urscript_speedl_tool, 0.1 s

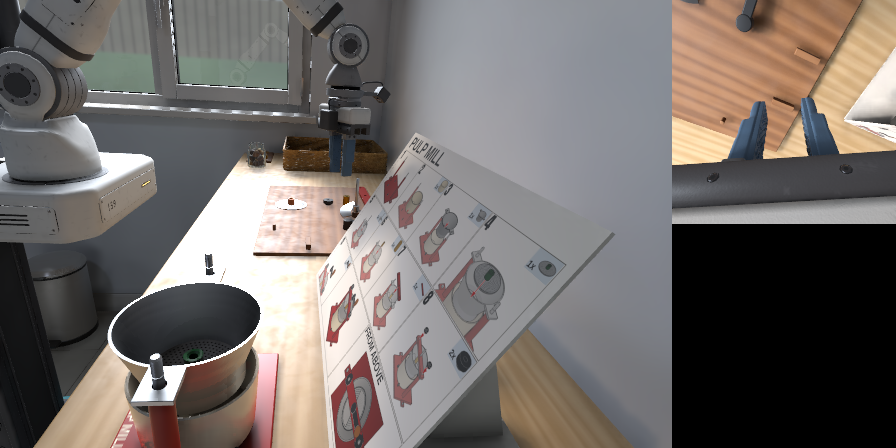R 19 172 768, 0 100 0, 57 0 -82, 30. Base. Camera 1202, 2 36 93, 100 -6 0

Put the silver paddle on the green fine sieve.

speedl(in_tool([0.187, -0.156, 0.026, 0.00, 0.00, 0.00]), a=5)
rq_move(186)
set_base([0.000, 0.000, 0.00])
